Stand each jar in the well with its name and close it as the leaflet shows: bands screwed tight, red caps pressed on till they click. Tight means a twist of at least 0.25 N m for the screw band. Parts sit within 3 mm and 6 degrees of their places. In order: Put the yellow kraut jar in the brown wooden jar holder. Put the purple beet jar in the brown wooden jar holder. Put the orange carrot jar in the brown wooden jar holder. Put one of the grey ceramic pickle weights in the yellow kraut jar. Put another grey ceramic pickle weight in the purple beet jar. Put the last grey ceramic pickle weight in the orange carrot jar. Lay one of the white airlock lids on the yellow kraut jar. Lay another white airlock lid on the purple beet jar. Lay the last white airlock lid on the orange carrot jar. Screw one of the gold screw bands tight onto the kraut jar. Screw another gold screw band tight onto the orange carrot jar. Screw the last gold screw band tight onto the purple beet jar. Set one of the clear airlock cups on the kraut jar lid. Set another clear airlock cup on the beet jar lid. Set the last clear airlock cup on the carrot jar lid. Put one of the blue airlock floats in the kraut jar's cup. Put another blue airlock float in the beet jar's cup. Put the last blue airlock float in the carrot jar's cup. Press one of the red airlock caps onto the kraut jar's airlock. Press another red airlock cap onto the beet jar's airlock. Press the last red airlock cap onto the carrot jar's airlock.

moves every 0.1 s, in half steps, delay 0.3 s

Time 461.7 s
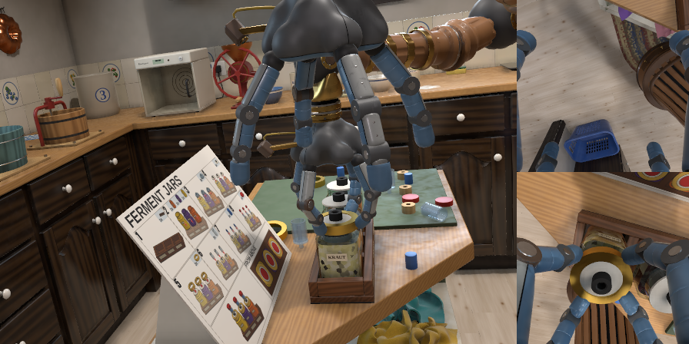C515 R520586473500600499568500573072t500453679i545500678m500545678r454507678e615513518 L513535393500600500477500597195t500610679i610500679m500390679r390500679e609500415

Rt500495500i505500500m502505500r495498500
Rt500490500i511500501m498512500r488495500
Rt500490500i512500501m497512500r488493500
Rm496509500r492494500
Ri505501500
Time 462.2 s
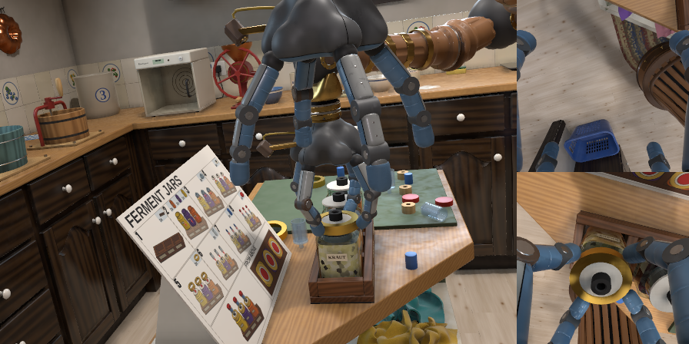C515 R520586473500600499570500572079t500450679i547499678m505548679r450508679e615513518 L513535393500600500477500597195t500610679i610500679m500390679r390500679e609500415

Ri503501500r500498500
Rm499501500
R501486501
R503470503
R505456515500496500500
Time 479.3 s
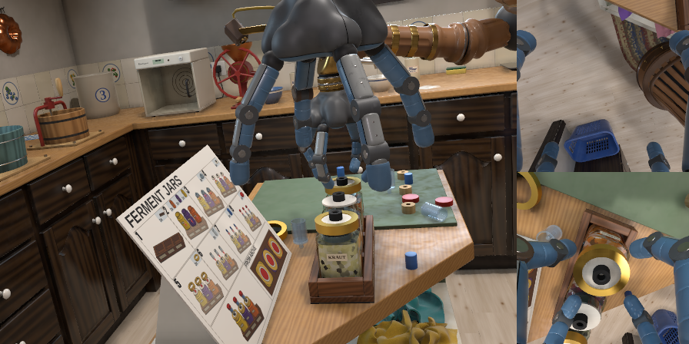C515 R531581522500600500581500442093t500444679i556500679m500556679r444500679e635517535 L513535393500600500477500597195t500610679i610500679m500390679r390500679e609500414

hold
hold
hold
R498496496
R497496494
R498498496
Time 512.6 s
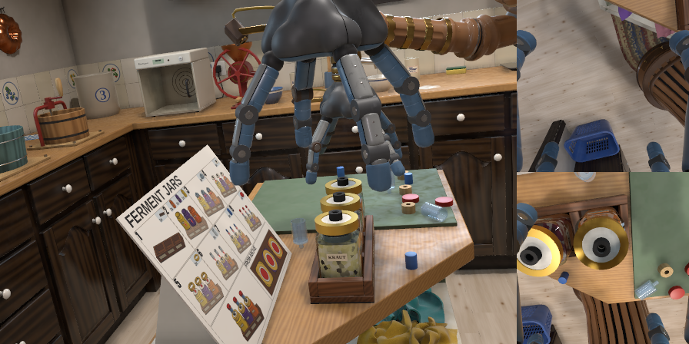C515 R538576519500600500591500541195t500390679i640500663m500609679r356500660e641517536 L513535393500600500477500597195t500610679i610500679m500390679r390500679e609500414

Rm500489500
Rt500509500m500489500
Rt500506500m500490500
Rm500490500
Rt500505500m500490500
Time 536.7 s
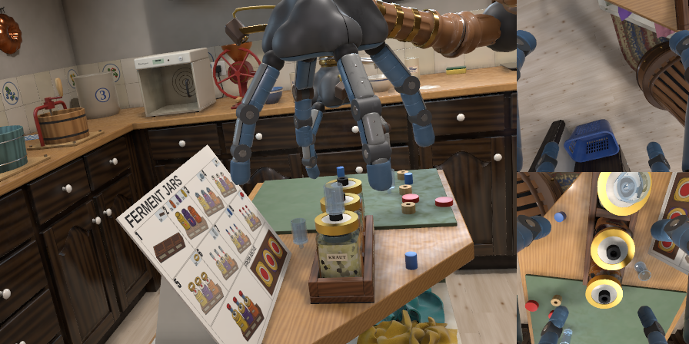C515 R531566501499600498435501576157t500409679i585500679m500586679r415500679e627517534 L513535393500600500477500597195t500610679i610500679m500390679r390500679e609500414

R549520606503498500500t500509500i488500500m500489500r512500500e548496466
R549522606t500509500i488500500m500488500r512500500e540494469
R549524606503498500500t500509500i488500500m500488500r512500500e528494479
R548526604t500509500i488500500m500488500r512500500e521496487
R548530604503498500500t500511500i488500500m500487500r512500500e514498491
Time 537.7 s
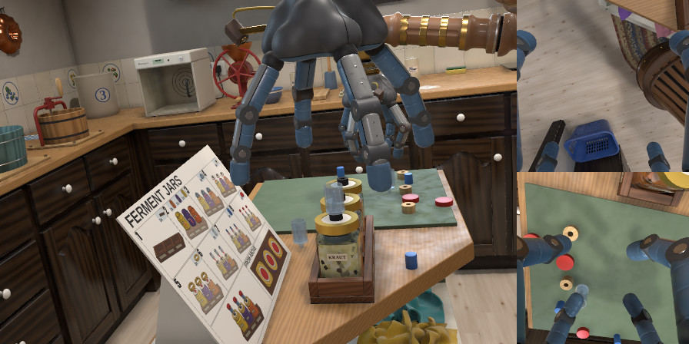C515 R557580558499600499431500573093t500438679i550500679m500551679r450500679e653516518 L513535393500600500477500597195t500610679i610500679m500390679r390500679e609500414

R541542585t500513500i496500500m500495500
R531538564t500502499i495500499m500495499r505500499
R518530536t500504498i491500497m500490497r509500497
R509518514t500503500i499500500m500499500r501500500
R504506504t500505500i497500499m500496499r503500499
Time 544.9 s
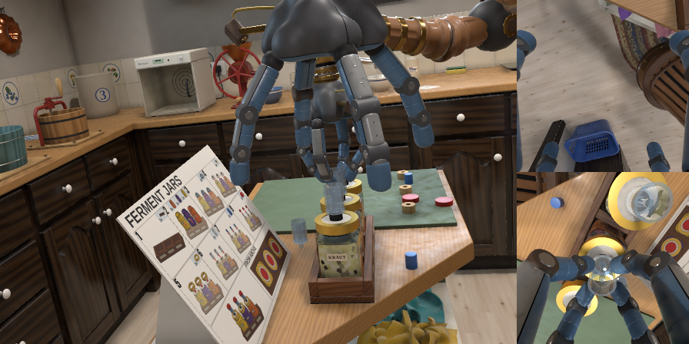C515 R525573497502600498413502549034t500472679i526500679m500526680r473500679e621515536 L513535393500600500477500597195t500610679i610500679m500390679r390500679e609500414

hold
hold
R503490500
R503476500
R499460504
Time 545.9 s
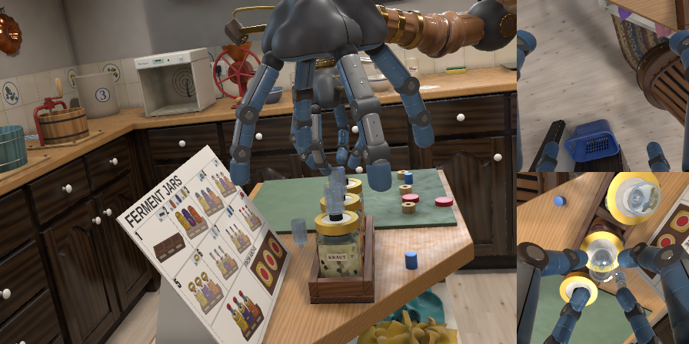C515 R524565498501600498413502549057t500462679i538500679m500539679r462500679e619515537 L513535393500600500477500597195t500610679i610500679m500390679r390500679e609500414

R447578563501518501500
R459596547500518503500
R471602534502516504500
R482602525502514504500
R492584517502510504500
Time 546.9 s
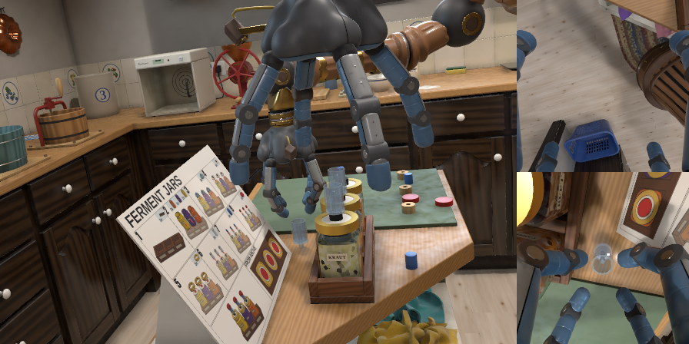C515 R504596524501600500428501570058t500462679i538500679m500539679r462500679e605511544 L513535393500600500477500597195t500610679i610500679m500390679r390500679e609500415

hold
R506522497t500503500i497500500m500497500r504500500e490496507
R507544496499498501500t500505500i495500500m500495500r506500500
R504542498t500505500i495500500r506500500
R501528499t500505500i494500500m500495500r507500499
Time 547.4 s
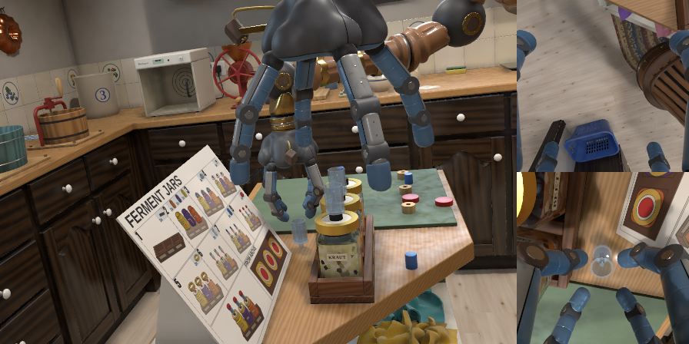C515 R504598524500600500429500570058t500462679i538500679m500539679r462500679e606511544 L513535393500600500477500597195t500610679i610500679m500390679r390500679e609500415

R501512499t500505500i494500500m500495500r507500499
Rt500505500i494500500m500495500r506500500
Rt500505500i494500500m500494500r505500500
Rt500505500i494500500m500494500r505500500
Rt500505500i494500500m500494500r506500500
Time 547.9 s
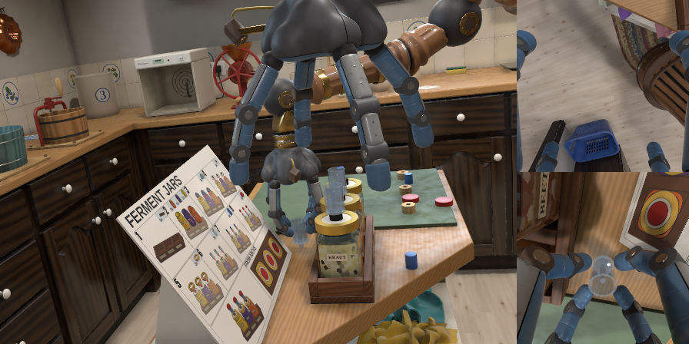C515 R504607523500600499428500570044t500469679i531500679m500533679r470500679e604511545 L513535393500600500477500597195t500610679i610500679m500390679r390500679e609500415

Rt500505500i494500500m500494500r506500500
Rt500503500i499500499m500499499r500500499
R503498500t500504498i493500496m500494497r507500496
R503488500t500507496i487500493m500489494r512500493
R503472500t500509494i484500492m500485492r516500492
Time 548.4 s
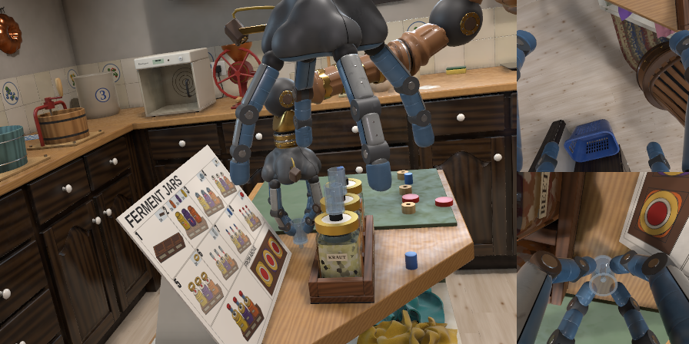C515 R504607523500600499428500570031t500475680i525500680m500526680r475500680e604511545 L513535393500600500477500597195t500610679i610500679m500390679r390500679e609500415

R499446501500504500500
R494422503500508500500t500508496m499486493
R497404506500510500500
R506396505501508499500i485501493m499487494
R523396502
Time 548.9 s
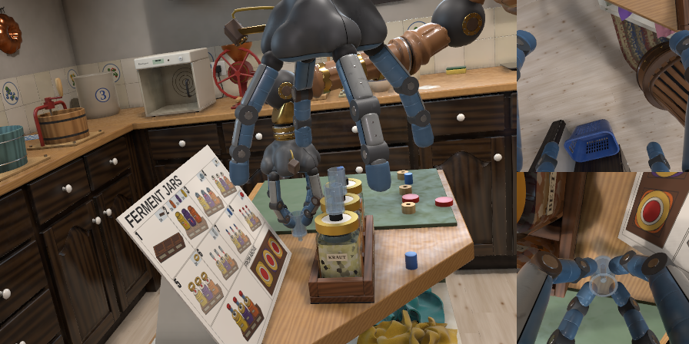C515 R504600524499600499429500570028t500477678i524500679m501525678r476500679e606511545 L513535393500600500477500597195t500610679i610500679m500390679r390500679e609500414

R541402500
R566418496501498499500
R585438491500494497500
R590464488500492497500
R584488486503492497500
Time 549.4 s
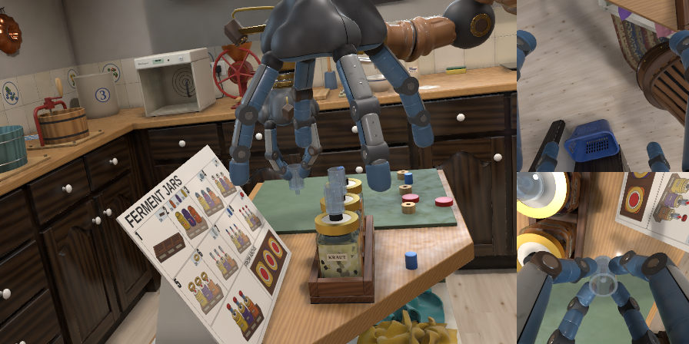C515 R508573525499600499433500574029t500477678i524500679m501525679r476500679e612513543 L513535393500600500477500597195t500610679i610500679m500390679r390500679e609500414

R559506489
R532512495500498497500
R515508498500498497500
hold
Ri485502493r514499494
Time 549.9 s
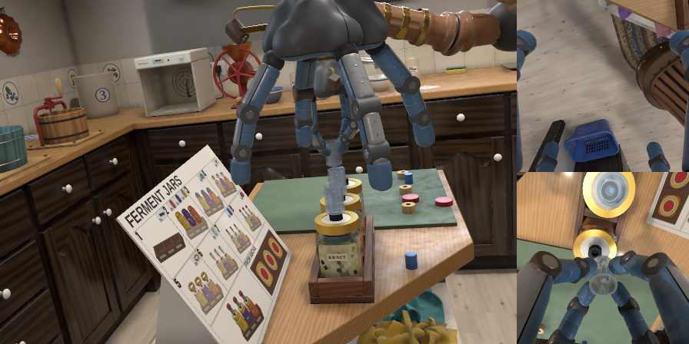C515 R529565522499600500429499570029t500477679i524500679m501525679r476500679e631517534 L513535393500600500477500597195t500610679i610500679m500390679r390500679e609500414

hold
R503498500
hold
R504498498
R507500498496500502500
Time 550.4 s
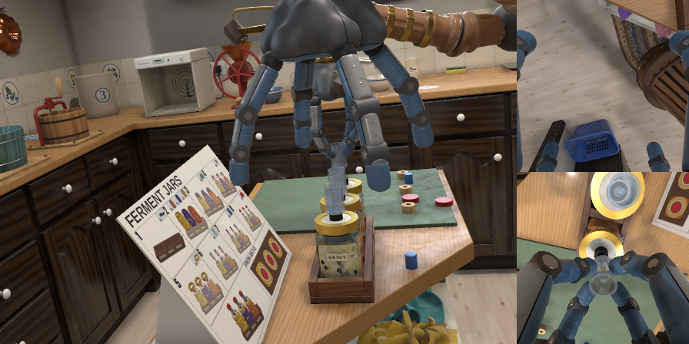C515 R530566522500600500428500570029t500477679i524500679m500525679r476500679e632517533 L513535393500600500477500597195t500610679i610500679m500390679r390500679e609500414

R508502500
R506508500
R504516498
R503520497
R501520499
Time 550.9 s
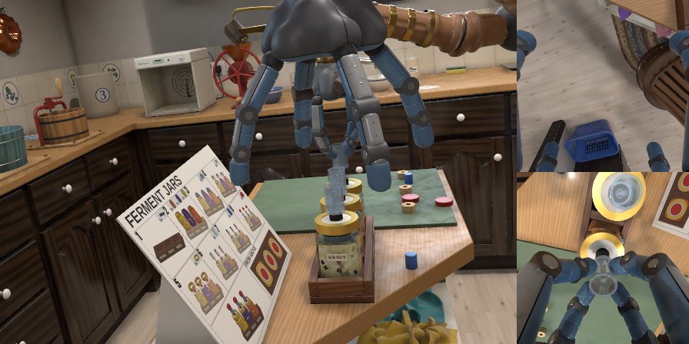C515 R531566522500600498428501570029t500477679i524500679m500525679r476500679e634517533 L513535393500600500477500597195t500610679i610500679m500390679r390500679e609500414

R503520500
R503514500
hold
hold
Rt500506497i489501495m499490496r511500495
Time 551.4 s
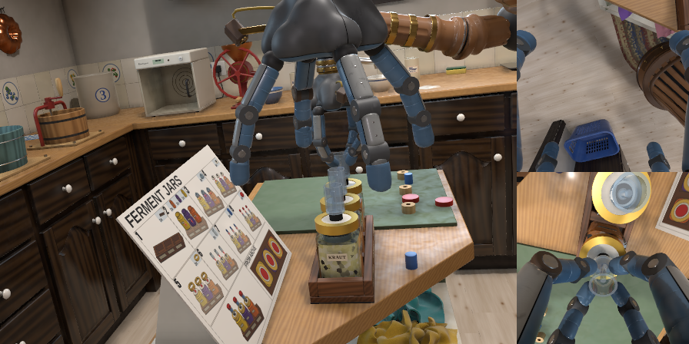C515 R531572521500600498428501570029t500477679i524500679m500525679r476500679e634517532 L513535393500600500477500597195t500610679i610500679m500390679r390500679e609500414

Rt500502499i496500498m500497498r504500498
Rt500499500i501500500m500501500r499500500
Rt500499500i501500500m500501500r499500500
Rt500498500i502500500m500502500r498500500
Rt500498500i502500500m500502500r498500500
Rt500494500i506500500m500506500r493500500
Rt500494500i507500500m500506500r493500500
Rt500495500
Ri503500500
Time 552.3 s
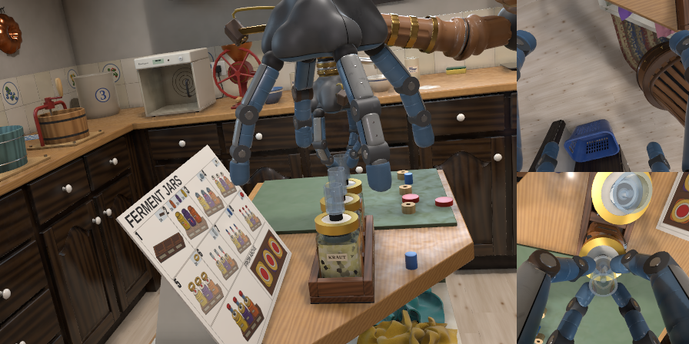C515 R531573521500600498428501570034t500474679i527500679m500527679r474500679e635517532 L513535393500600500477500597195t500610679i610500679m500390679r390500679e609500414

R503496500
R503484500
R503472500
R500468500r500500499
R503470500
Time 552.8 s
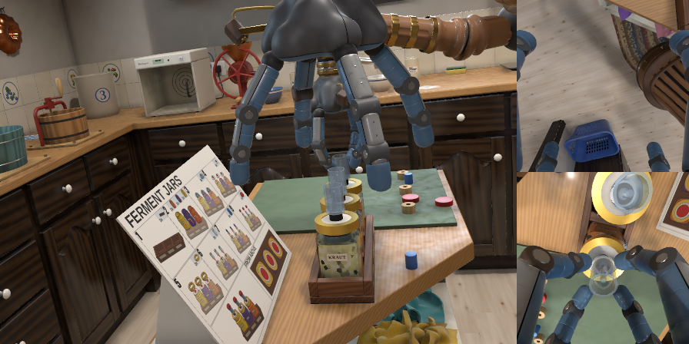C515 R531573521500600498428501570046t500468679i533500679m500533679r467500679e635517532 L513535393500600500477500597195t500610679i610500679m500390679r390500679e609500414

R503480500
hold
hold
hold
R508492491499494501500
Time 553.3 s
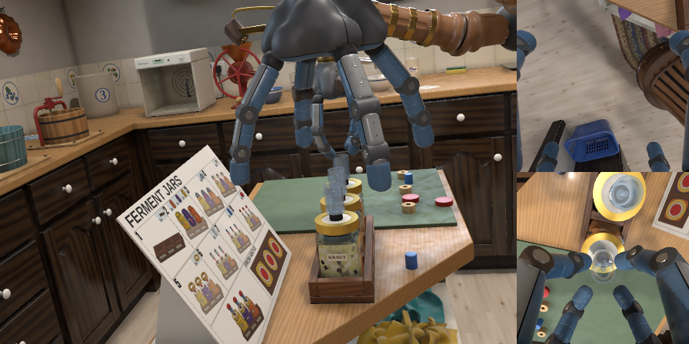C515 R531566521499600498428501570046t500468679i533500679m500533679r467500679e634517533 L513535393500600500477500597195t500610679i610500679m500390679r390500679e609500414

R516480480499486501500
R530462465501470501500
R541454450501452501500
R553480434503442500500
R561516426503440500500e544498470
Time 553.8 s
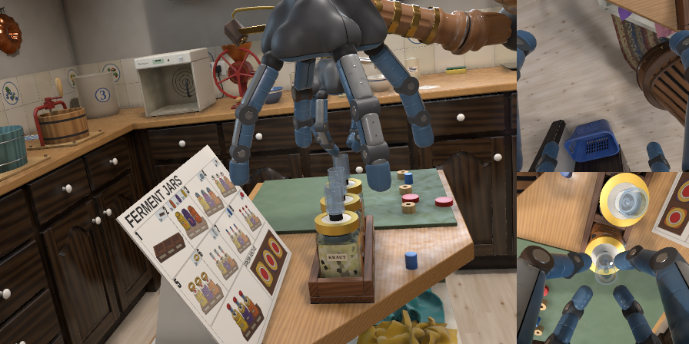C515 R533563518499600497423501563046t500468679i533500679m500533679r467500679e635517532 L513535393500600500477500597195t500610679i610500679m500390679r390500679e609500414

R560550427501446499500
R553572434501454499500
R543588442501460501500
R534596449501466501500
R524602457500472500500
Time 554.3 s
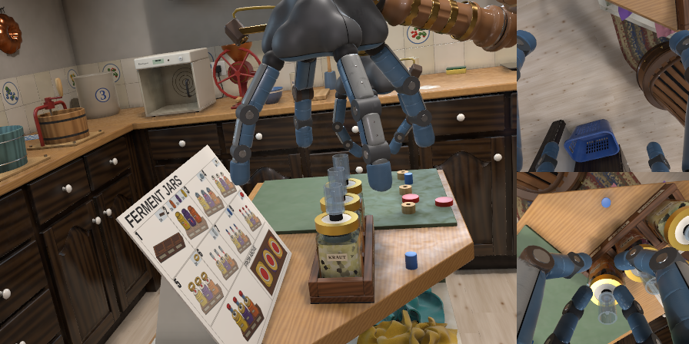C515 R548566500500600499401500516046t500468679i533500679m500533679r467500678e646517525 L513535393500600500477500597195t500610679i610500679m500390679r390500679e609500414

R516606463499476501500
R509600470499482501500
R506590476499486501500
R502564486499492501500
R500538494
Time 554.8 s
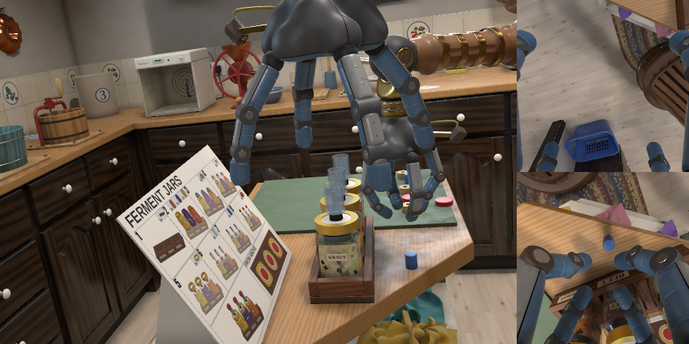C515 R555594487501600500401501487046t500468679i533500679m500533679r467500678e652516524 L513535393500600500477500597195t500610679i610500679m500390679r390500679e609500414

R501516499
R503504500499500501500
hold
hold
R501514501t500503500i496500499m500497500r502500500
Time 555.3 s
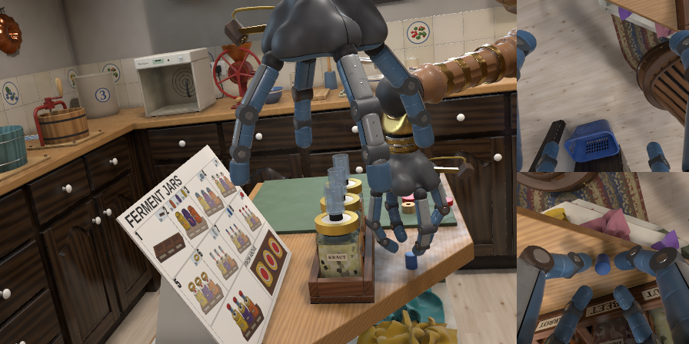C515 R555607484500600500402500481046t500468679i533500679m500533679r467500678e649517525 L513535393500600500477500597195t500610679i610500679m500390679r390500679e609500414

R503528500t500505500i494500499m500495500r504500500
R504528501t500505500
R501518501499498501500t500505500i495500500m500495500r504500500
R501508501t500505500i496500500m500495500r504500500
Rt500505500i496500500m500495500r504500500
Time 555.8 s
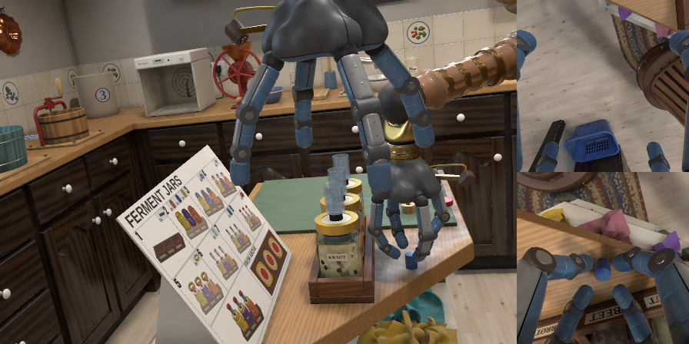C515 R555611484500600500402500481040t500471679i529500679m500530679r469500679e648517526 L513535393500600500477500597195t500610679i610500679m500390679r390500679e609500414

Rt500505500i495500500m500494500r504500500
Rt500505500i495500500m500494500r505500500
Rt500505500i495500500m500494500r505500500
Rt500505500i495500500m500494500r505500500
Rt500501500i495500500m500498499r505500500
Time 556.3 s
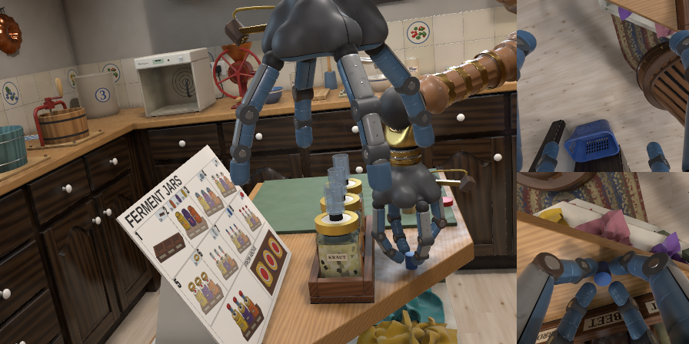C515 R555613484500600500402500481025t500478679i523500679m500523679r475500679e648517526 L513535393500600500477500597195t500610679i610500679m500390679r390500679e609500414

R503496500i495500500r505500500
R503484500i500500499r505500500
R500466500t500505498i495500497m500493497r504500498e501500493
R489434498t500509496i490500494m500488495r508500495
R477406495t500511495i486500493m500485493r511500493
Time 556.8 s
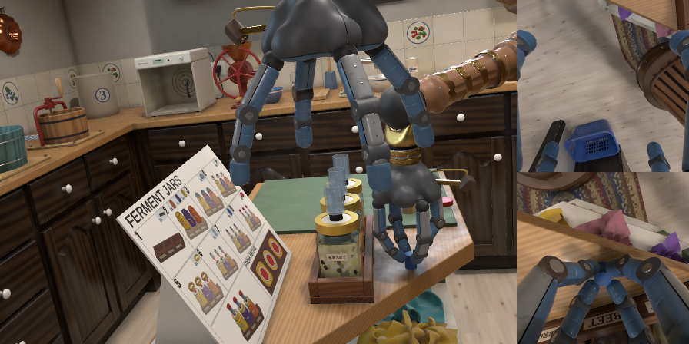C515 R555612484500600500402500481020t500481680i519500680m500520680r480500680e648517526 L513535393500600500477500597195t500610679i610500679m500390679r390500679e609500414

R467392491r511500493
R461388491501502499500
R456386489
R450386486
R440394480
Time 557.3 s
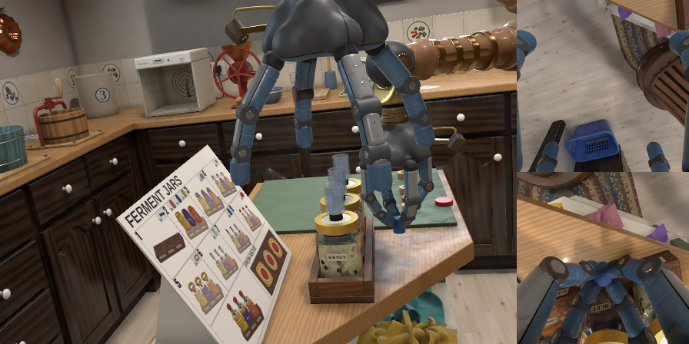C515 R549590482499600500402499481017t500483679i518500679m500519679r481500678e647517526 L513535393500600500477500597195t500610679i610500679m500390679r390500679e609500414

R428406477
R417432472
R414460469499498499500e364464523
R433486476
R460504487
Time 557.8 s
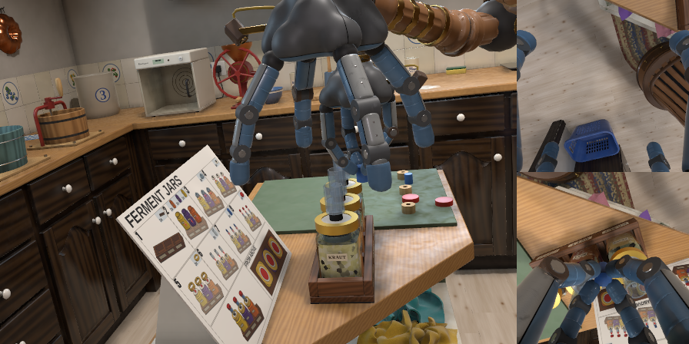C515 R532562477499600501402499482017t500483679i518500679m500519679r481500678e622516533 L513535393500600500477500597195t500610679i610500679m500390679r390500679e609500414

R486506492
hold
Rt500508496i489500495m500488495r509500496
Rt500507497i491500496m500490496r507500497
Ri491500495
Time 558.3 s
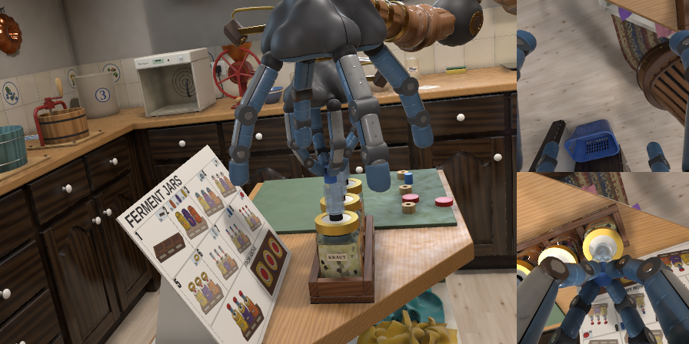C515 R520561472500600500402500481017t500483679i518500679m500519679r481500678e601510535 L513535393500600500477500597195t500610679i610500679m500390679r390500679e609500415

Rm501489494
Rr508500496
R501498501
hold
hold
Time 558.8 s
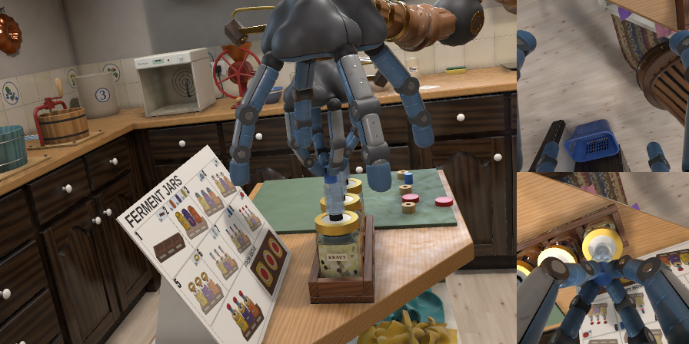C515 R520561472500600500402500481017t500482680i518500679m500519680r481500679e601510536 L513535393500600500477500597195t500610679i610500679m500390679r390500679e609500415

R501500501
hold
R503502500t500506497i493500497m501491496r506500497
R506508500t500505497i494500497m501492497r505500497
R507514501501500499500m501493497
R506518500i495500498m500493497r504500498
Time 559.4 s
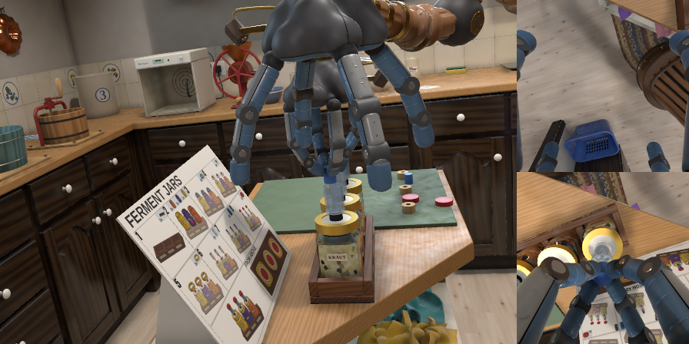C515 R519561473500600500402500481017t500482680i518500679m500519680r481500679e601510536 L513535393500600500477500597195t500610679i610500679m500390679r390500679e609500414

R503518500t500504498
R503514503
R501508501i494500497
R503504500
hold
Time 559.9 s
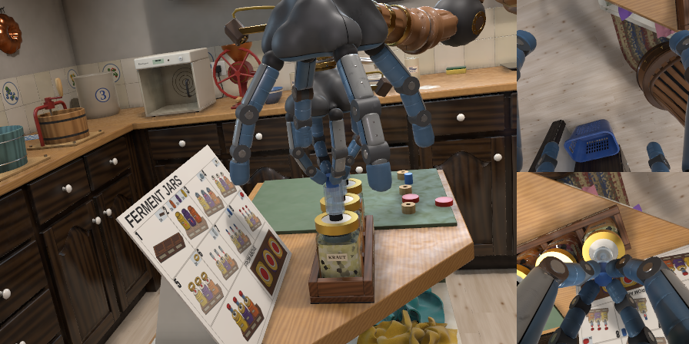C515 R520565473501600501402501481018t500482679i519500679m500520680r480500678e602510535 L513535393500600500477500597195t500610679i610500679m500390679r390500679e609500414

hold
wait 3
R504498501
hold
hold
R503498500
